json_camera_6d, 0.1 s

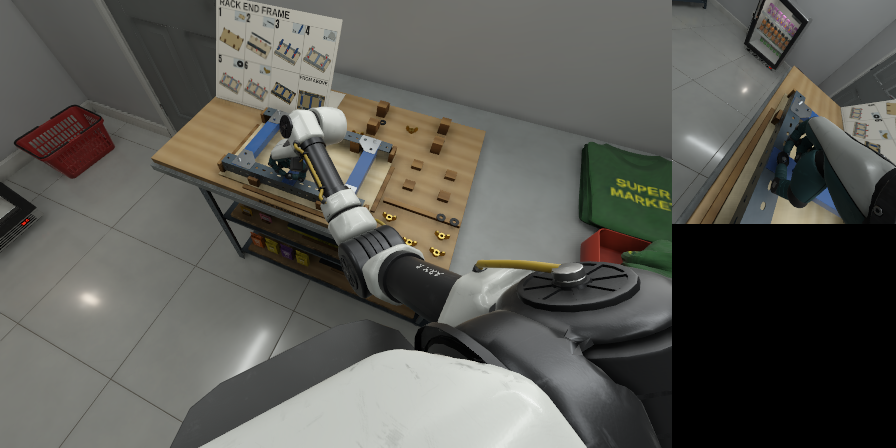R -124 -126 824, -1 53 85, -91 -35 21, 9, tips 18 29 107, 18 64 108, 6 44 65, -10 42 58, -21 41 53. Base. Head -26 57. Camera 709, 0 -54 -84
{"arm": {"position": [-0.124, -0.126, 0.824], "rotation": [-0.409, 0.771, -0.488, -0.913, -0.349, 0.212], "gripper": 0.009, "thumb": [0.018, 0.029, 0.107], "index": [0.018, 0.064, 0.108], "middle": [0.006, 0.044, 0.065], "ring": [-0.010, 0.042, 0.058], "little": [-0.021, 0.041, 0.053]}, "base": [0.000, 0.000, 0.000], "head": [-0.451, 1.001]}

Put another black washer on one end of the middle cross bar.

{"arm": {"position": [-0.124, -0.123, 0.829], "rotation": [-0.409, 0.771, -0.489, -0.913, -0.348, 0.214], "gripper": 0.000, "thumb": [0.018, 0.032, 0.105], "index": [0.019, 0.059, 0.106], "middle": [0.006, 0.044, 0.064], "ring": [-0.010, 0.042, 0.058], "little": [-0.021, 0.041, 0.052]}, "base": [0.000, 0.000, 0.000], "head": [-0.451, 1.001]}
